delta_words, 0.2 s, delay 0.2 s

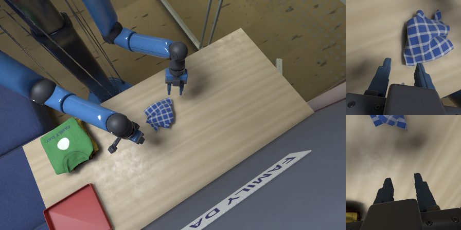R -164 859 149, 12 99 -5, 88 -13 -45, 40. L 7 846 374, -5 94 -33, -100 -5 0, 45. Base. Camera 993, 0 96 29, 100 0 0

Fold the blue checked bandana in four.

R right 33 down 16 away 23 tipnear 4 ccw 12 L right 6 up 6 near 6 tipnear 2 cw 3 B500500500
